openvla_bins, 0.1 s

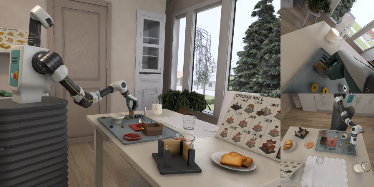R -71 129 1552, -3 99 12, 84 -4 54, 3, tips 15 38 124, 21 57 125, 4 55 125, -13 53 122, -27 53 110. Base. Camera 1143, 3 -99 -12

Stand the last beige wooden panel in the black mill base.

128 128 128 128 128 128 0 127 127 128 128 128 128 128 128 128 128 127 127 128 128 128 128 128 128
